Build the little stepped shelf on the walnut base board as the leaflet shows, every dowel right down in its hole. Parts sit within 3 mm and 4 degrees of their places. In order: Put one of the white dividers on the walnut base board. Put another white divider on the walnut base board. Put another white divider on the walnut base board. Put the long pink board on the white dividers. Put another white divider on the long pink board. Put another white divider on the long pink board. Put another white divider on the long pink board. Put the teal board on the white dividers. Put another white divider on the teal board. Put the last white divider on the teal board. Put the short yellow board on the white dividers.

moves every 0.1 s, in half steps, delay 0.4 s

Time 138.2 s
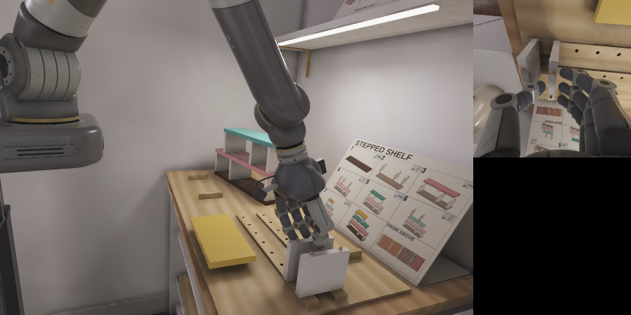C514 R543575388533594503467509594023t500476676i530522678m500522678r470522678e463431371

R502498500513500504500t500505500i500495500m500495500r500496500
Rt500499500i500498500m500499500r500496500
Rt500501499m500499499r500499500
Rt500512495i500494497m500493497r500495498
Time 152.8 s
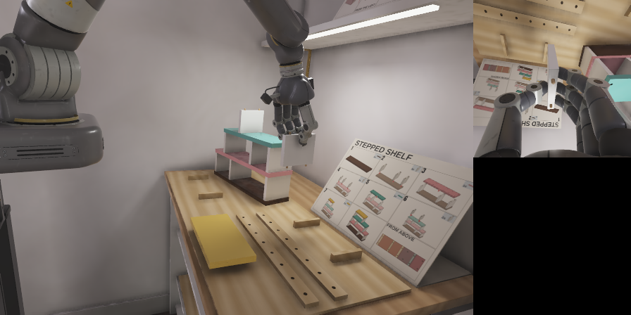C514 R545532451525595517454496589008t500482675i530513678m500513678r470514678e459423383

R497454588e518512544
R497458584500496500500
R496466568500496500500
R498474545
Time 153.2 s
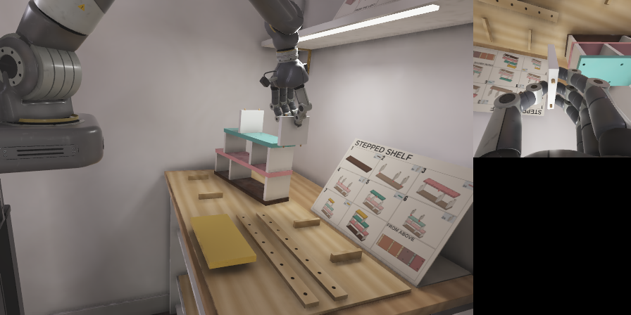C514 R545520473524595519450496586008t500482675i530513678m500513678r470514678e461423393

R500486520502498500500
hold
R500500500
hold
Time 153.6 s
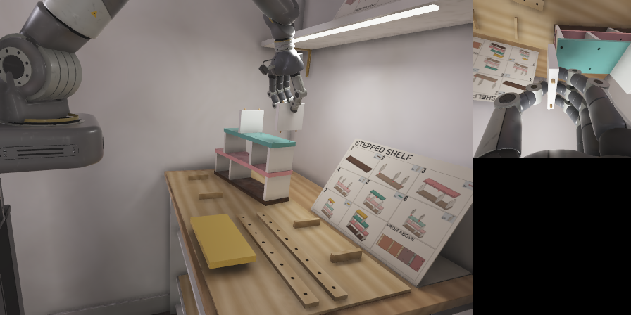C514 R544512490524595519447496585008t500482675i530513678m500513678r470514678e464425403

R498502502
R495514507
R490526514502500502500
R487534519
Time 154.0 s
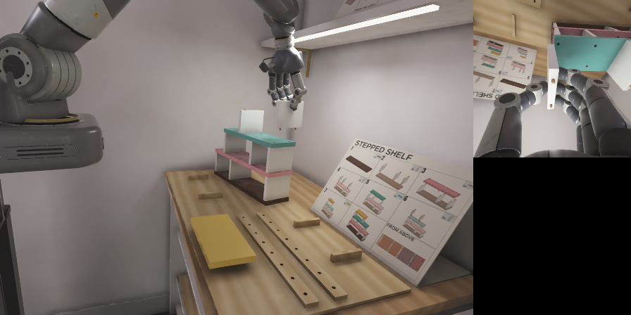C514 R544511492523595520447495585008t500482675i530513678m500513678r470514678e465426404

R489534516502500502500
R494530509
R496526503
R498520500
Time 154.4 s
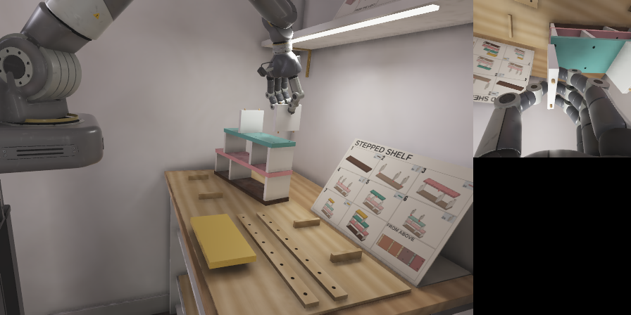C514 R543515494523595521447494585008t500482675i530513678m500513678r470514678e465427405

R498516500
R500516500
R500514498
R500508498
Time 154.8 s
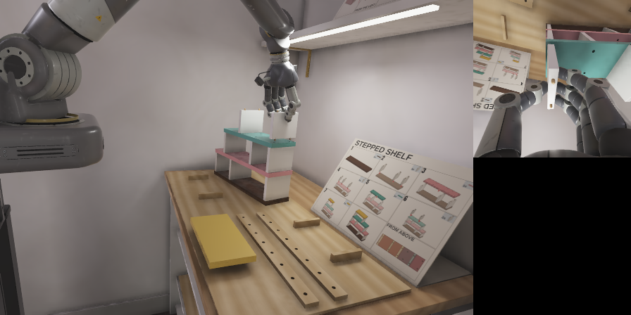C514 R541522496522595521447493585008t500482675i530513678m500513678r470514678e467429406

hold
hold
R500502500t500514494i500492497m500492497r500492497
Rt500500501i500499500m500499500r500499500
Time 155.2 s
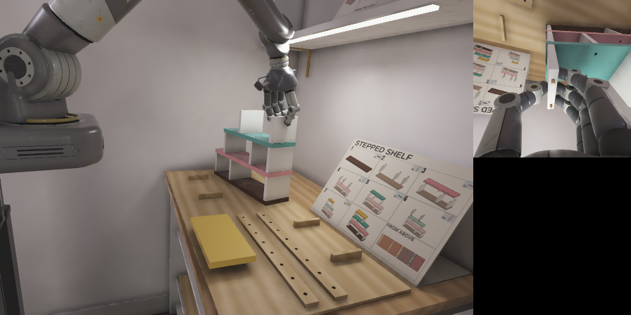C514 R541525496522595522447493584008t500482675i530513678m500513678r470514678e468429406

R500500500t500499500i500501500m500501500r500501500
Rt500498500i500503500m500503500r500503500
Rt500497499i500504499m500504499r500504499
Rt500495500i500508500m500507500r500506500
R500498500t500495500
Rt500498500i500504500
hold
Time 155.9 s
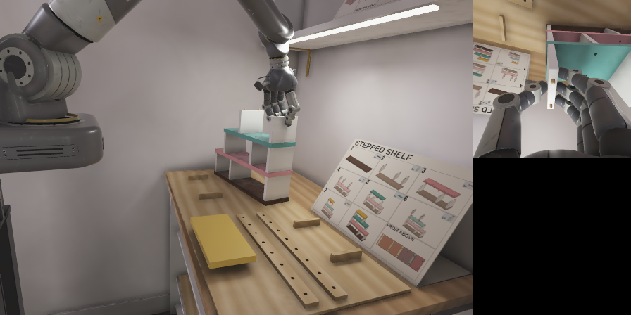C514 R541525496522595521447493584012t500480676i530515678m500515678r470516678e468429406

hold
R500470500t500493500i500507500m500507500r500507500
R500436500t500495500i500505500m500505500r500505500
R497412496500502502500t500488500i500512500m500512500r500512500e481480493
R494408491500506502500t500496500i500504500m500504500r500504500e476478490
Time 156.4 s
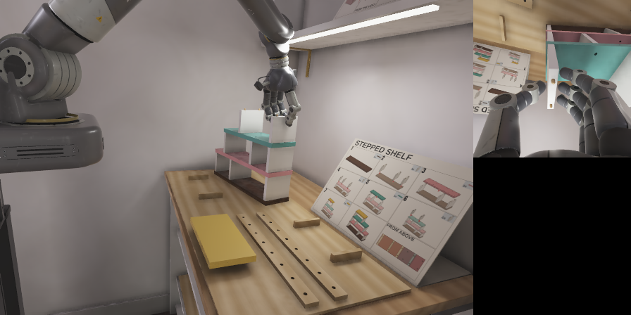C514 R541525496522595521447493584023t500476675i530522678m500522678r470521678e468429406

R480440469503520504500t500490500i500510500m500510500r500510500
R464482443505536505500t500496500i500504500m500503500r500504500
R455518427505544507500t500488500i500511500m500511500r500511500
R452540423505548507500t500496500i500503500m500503500r500503500
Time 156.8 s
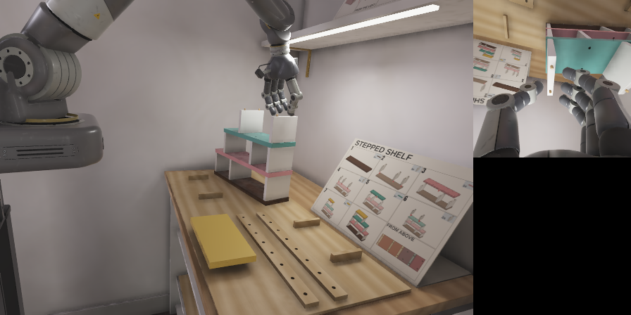C514 R541513495522595522447493585036t500470675i530528678m500528678r470528678e465426405

R452552423506550509500t500489500i500510500m500510500r500510500
R450550422506550509500t500496500i500503500m500503500r500504500
R450548422504550509500t500489500i500511500m500511500r500511500
R450548424504550509500t500496500i500503500m500503500r500503500
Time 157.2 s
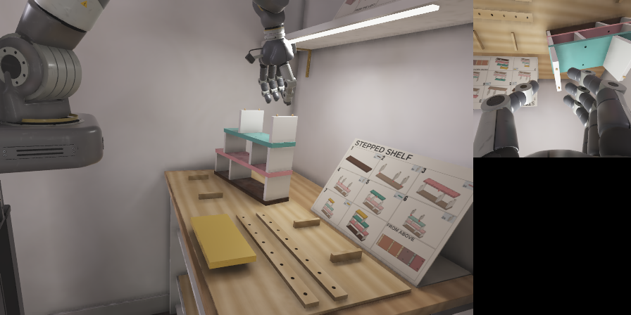C514 R534507485524595520469488594052t500462676i530537678m500537678r470537678e454417400

R452550423504550511500t500489500i500510500m500510500r500510500
R452550423502550514500t500496500i500503500m500503500r500503500
R452548421500550514500t500489500i500511500m500511500r500511500
R452550423500552514500t500484500i500517500m500517500r500516500
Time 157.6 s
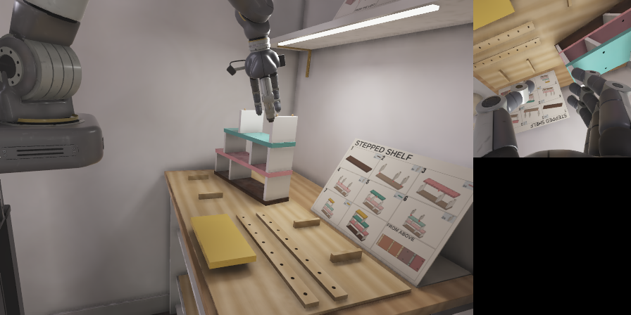C514 R523518467525596514508483598068t500453676i530545678m500545679r470545678e440410397

R452550423500552514500t500480500i500520500m500520499r500520500
R454548423501550516500m500514499
R454550423501550516500
R456554424499550516500e511504482
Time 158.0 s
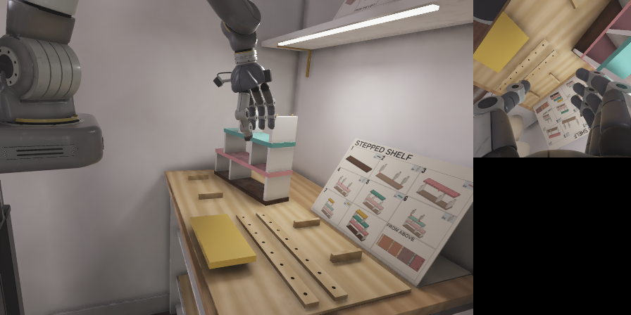C514 R513529450521597508546483587084t500445676i530553678m500553679r470553678e431406397

R460562434499544516500
R466574443500538514500
R475588460499526508500
R483596475499516504500
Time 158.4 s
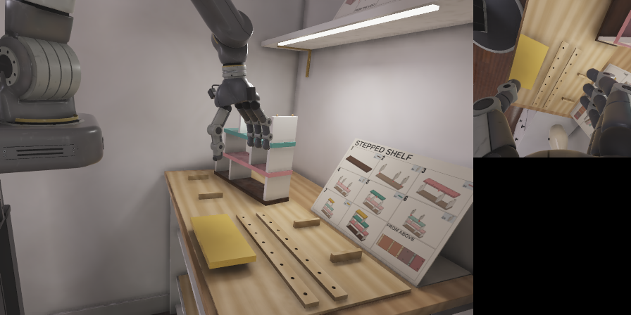C514 R502540433512599503578489562122t500427676i530572678m500572678r470572678e429405396

R492600487498508502500
R497596496
R500576502
R500552502
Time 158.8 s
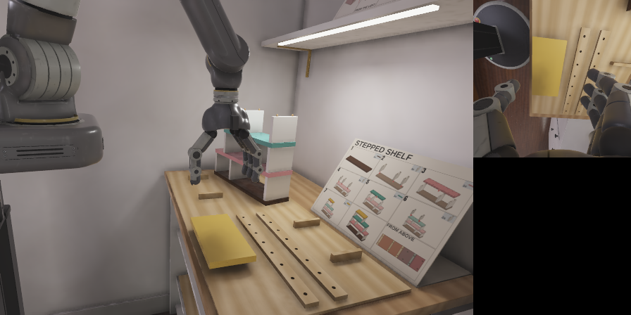C514 R494556421503600501593497537124t500426676i530572678m500572678r470572678e438409392

R500526500
hold
hold
hold
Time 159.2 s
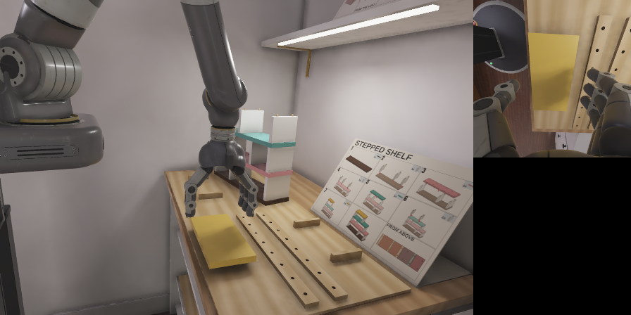C514 R493577419501600501594499533124t500425676i530572678m500572678r470572678e456419394

R500516500
R500532500502502500500
R500540502
R500540500t500506500i500497500m500495500r500497500
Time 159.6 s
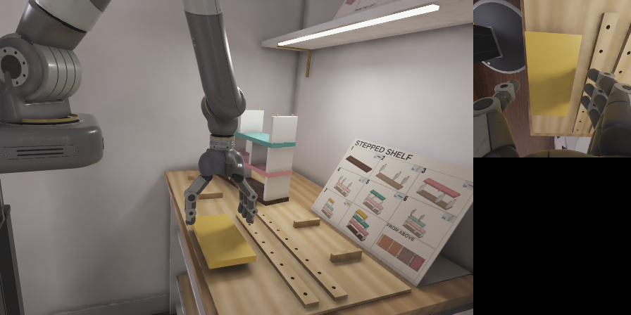C514 R493580419502600500594498534124t500425676i530572678m500572678r470572678e458421396

R500534500t500507500i500496500r500496500
R502524500i500496500m500495500r500496500
R500514500t500502500i500496500m500495500r500496500
Rt500501500i500496500m500494500r500495500
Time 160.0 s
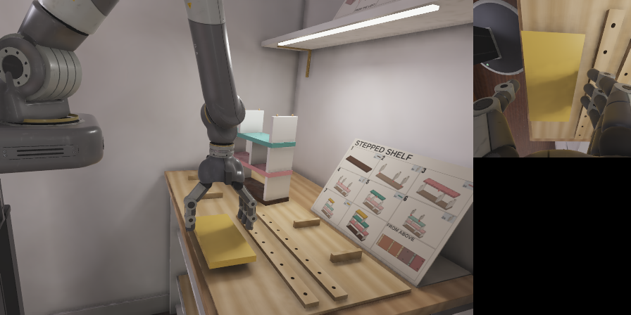C514 R493586419502600501594498533124t500425676i530572678m500572678r470572678e463424398

R500502500t500496500i500496500m500494500
R500502500i500496500m500494500r500495500
R500502500i500496500m500499500r500495500
R498502500i500496500r500495500
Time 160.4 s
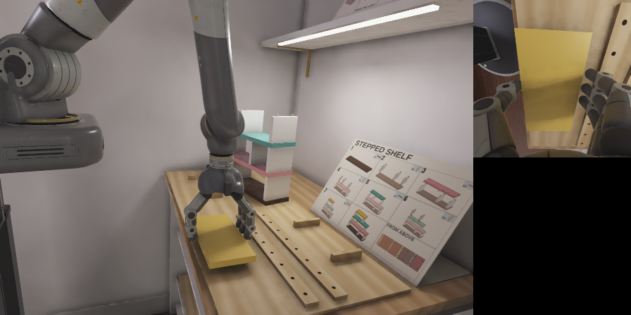C514 R493591419502600501594498533112t500431676i530568678m500567678r470568678e467428401

R498504500i500495500r500501500
Ri500495500r500501500
Rt500509500i500498500m500496500r500497500
Rt500522500i500492500m500490500r500490500
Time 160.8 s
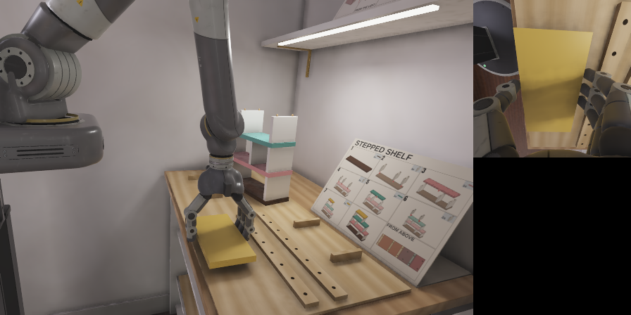C514 R493592419502600501594498533111t500428676i530563678m500562678r470563678e467429401

Rt500534499i500485500m500484500r500484500
Rt500535498i500482500m500482500r500482500
R502494502t500536497i500480499m500479499r500479499
R502472510500498500500
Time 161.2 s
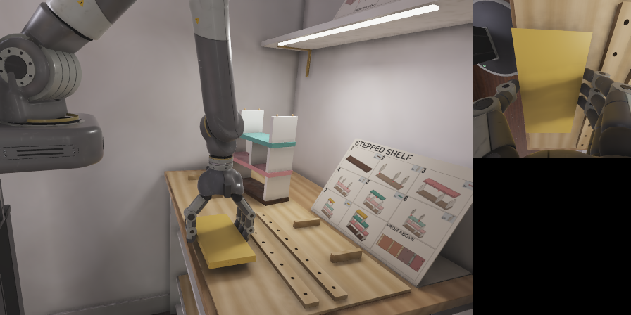C514 R493592419502600501594498533110t500429676i530561678m500562678r470562678e468429402

R502444522
R502426546500496500500e453460488
R506422568e455464498
R508424580498494500500e459470507
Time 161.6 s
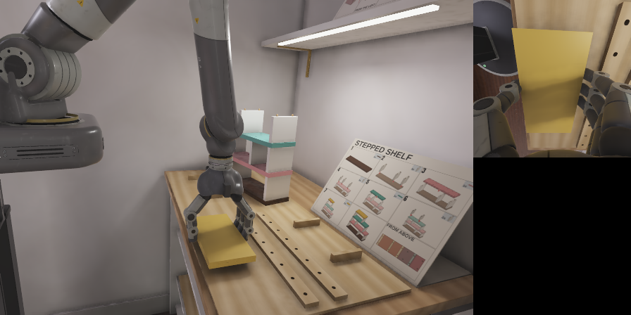C514 R493592419502600501594498533104t500433676i530560678m500560678r470561678e468429402

R508426582500494500500e464474513
R506426580500494500500e466476514
R508424580500494500500e468480514
R508426580500494502500e470484515
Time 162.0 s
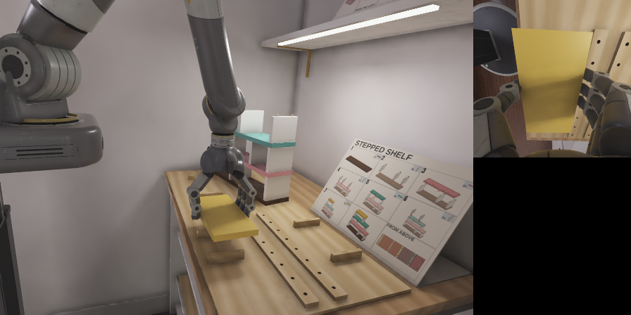C514 R494578429502600501594497535104t500433676i530560678m500560678r470560678e458421400

R506426580502494502500e475486517
R506426580502494500500e478488516
R508424578500494500500
R508426578500494500500
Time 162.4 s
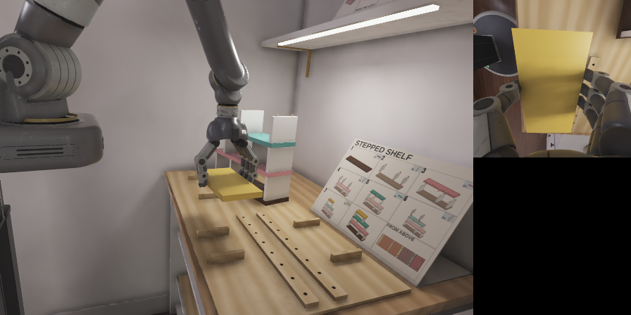C514 R496562446503600501592497540104t500433676i530560678m500560678r470560678e450415403

R508426580500494500500
R506426580500494500500
R508424578500496500500
R508424578500496500500
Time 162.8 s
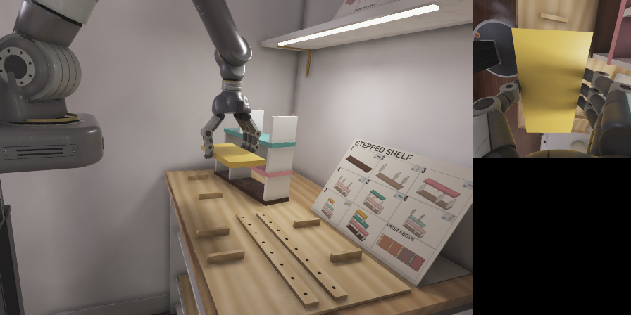C514 R497545464502600501590497544104t500433676i530560678m500560678r470560678e445412407

R506426578500494500500
R506428578500494500500
R507432574502494500500
R506444558502496500500
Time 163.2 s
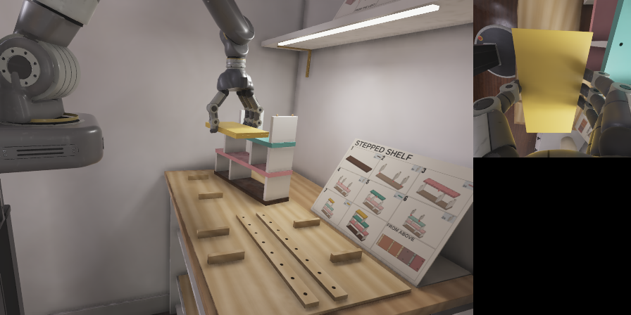C514 R499529481502600501588497547104t500433676i530560678m500560678r470560678e444412412

R503460540500498500500
R502480520500498500500
R501494506
hold
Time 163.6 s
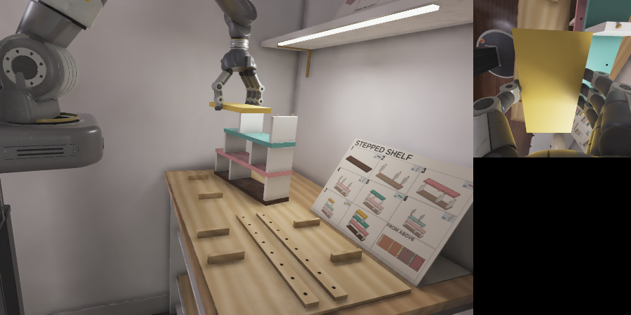C514 R500513498502600502586497551104t500433676i530560678m500560678r470560678e446415419

hold
R523498514
R550500530e545536525
R568506539
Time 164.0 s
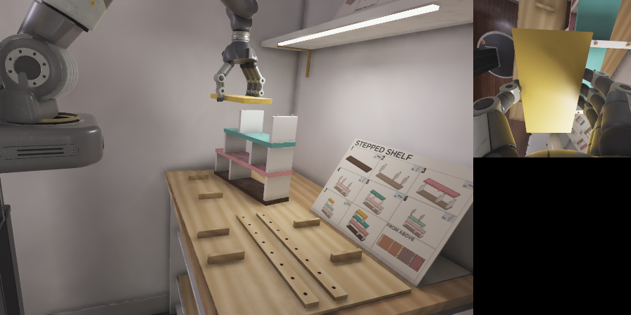C514 R501508504502600502585497552104t500433676i530560678m500560678r470560678e447416422

R572506542
R573502544500502500500
R571504544
R559510536500500500500
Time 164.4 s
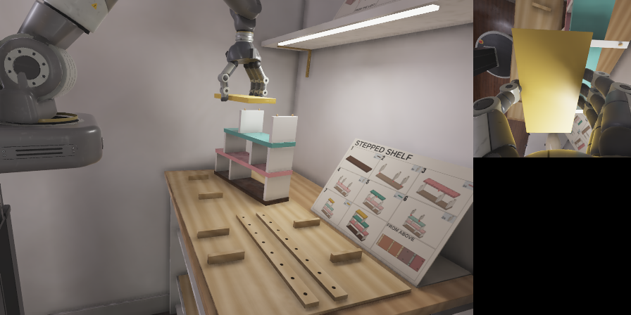C514 R506508507502600502585497552104t500433676i530560678m500560678r470560678e452420424

R543516525
R522520512
R507524503
R500522500
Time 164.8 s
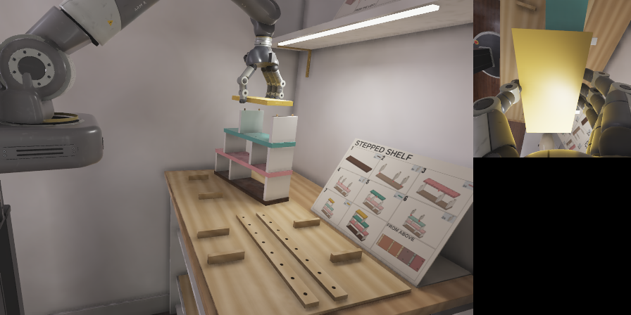C514 R522509516501600501586498551104t500433676i530560678m500560678r470560678e463433436

R500518500
R500514500
R500514498
R500514498
